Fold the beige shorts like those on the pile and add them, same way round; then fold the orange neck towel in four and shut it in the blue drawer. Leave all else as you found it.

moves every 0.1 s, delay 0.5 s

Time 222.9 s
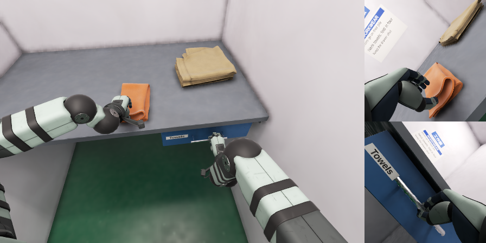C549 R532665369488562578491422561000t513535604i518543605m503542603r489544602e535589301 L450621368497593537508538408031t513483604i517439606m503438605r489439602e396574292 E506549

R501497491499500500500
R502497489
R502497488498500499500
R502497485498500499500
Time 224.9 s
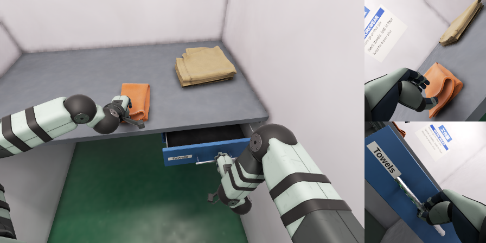C549 R536665342491575565489434574000t513535604i518543605m504541603r490543602e549580305 L449621368497593537508538408031t513483604i517439606m503438605r489439602e395574292 E506549

R502497478497500500500
R502497481497500499500
R502497482497500500500
R502496484497500500500
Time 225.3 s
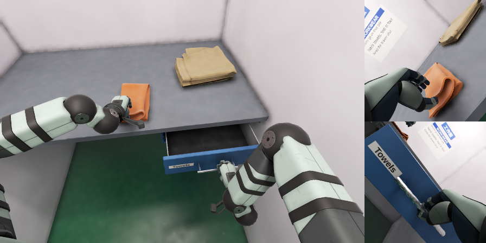C549 R538665333491579561488438578000t513535604i518543605m504541603r490543602e556580305 L449621368497593537508538408031t513483604i517439606m503438605r489439602e395574292 E506549

R501496486
R501496488499500500500
R501496490499499500500
R500497492
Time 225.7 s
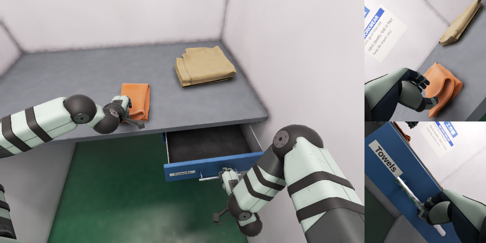C549 R539665325492582557488442581000t513535604i518543605m504541603r490543602e562581304 L449621368497593537508538408031t513483604i517439606m503438605r489439602e395574292 E506549

R500497494
R500496496500500500500t505527485
hold
hold
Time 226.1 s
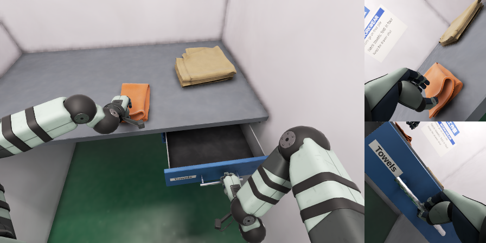C549 R539665321492583555488445583000t513535604i518543605m504541603r490543602e566581304 L449621368497593537508538408031t513483604i517439606m503438605r489439602e395574292 E506549

R500496497500500500500 L500499500499500500500t500503500i500497500m500497500r500496500
R500496495 L500499501497500500500t500507500i500493500m500493500r500492500
R500496493499500500500 L499498503495500500500t500508500i500493500m500493500r500492500
R500496491498500500500 L499498504494500500500m500495500e506501507
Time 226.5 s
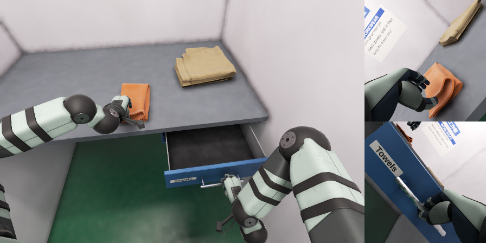C549 R539665319492584554487446583000t513535604i518543605m504541603r490542602e566581304 L449621368497593537508538408031t513483604i517439606m503438605r489439602e395574292 E506549

R501496488498500499500 L499498506493500500500
R501496486498500499500 L499499506493500499500
R501496485497500500500e510500497 L500498506493500499500
R501496485497500500500t505527486i498481491m500496498r500497499e509500498 L500499506492500499500
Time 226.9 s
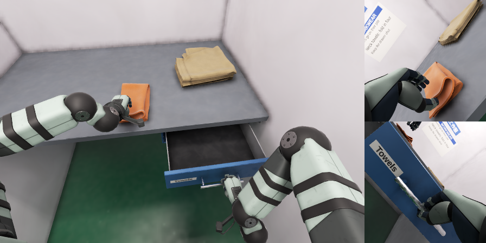C549 R540666319492584553487446583000t513536604i518543605m504541603r490543602e567581304 L449621369497594535508535407039t513486604i518435606m503434605r489434602e396574293 E506549

R501496484497500500500e509501499 L499499506492500500500
R501496484497500499500e509500498 L499500506492500500500
R501496484496500499500e508498498 L499501505492500499500
R501496485497500500500e507499498 L499502505492500499500
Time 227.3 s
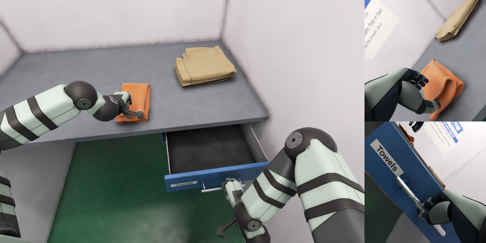C549 R540665315493586550487449585000t513536604i518543605m504541603r490543602e569582303 L449621372498597525509525404047t513491604i518431606m503431605r489431602e398573295 E506549

R501496487497500500500e507499498 L500502504493500499500
R501496489e505500500 L500502503495500500500
R500497492e503500499 L500502501496500500500
R500497494499499500500e502498498 L499502500497500500500
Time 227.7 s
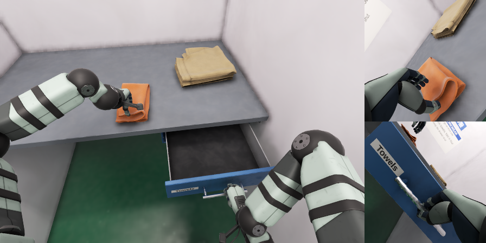C549 R541665309494589546487454588000t513535604i518543606m504540603r489542602e573583302 L448622375499599513509513401047t513491604i518431606m503431605r489430602e402571298 E506549

Re501497499
hold
R499496497
hold
